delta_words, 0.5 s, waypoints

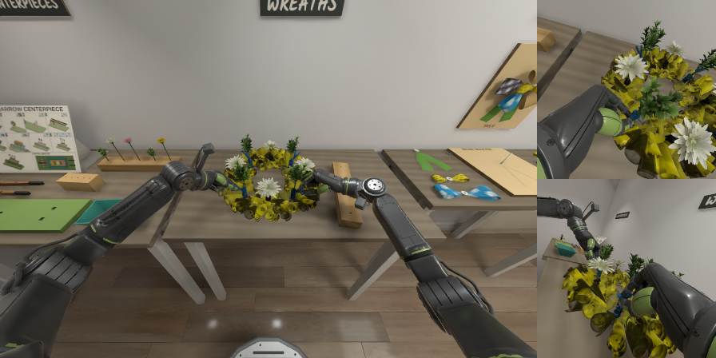R 121 455 460, -70 70 14, -56 -66 50, 0, tips 15 37 124, 17 53 125, 7 43 74, -10 40 66, -22 39 59. L -123 454 471, 71 69 8, 36 -27 -89, 0, tips 15 -41 124, 16 -55 125, 6 -43 72, -10 -40 64, -21 -39 58. Base. Camera 543, 0 66 75, 100 0 0

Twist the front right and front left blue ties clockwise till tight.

R right 0 tipnear 23 cw 23 tipleft 5t501507499i501495498m500500495r500500495l501501495 L away 1 tipaway 30 cw 28 tipleft 3t500494498i501507499m500500495r500500496l500499496 B500500500
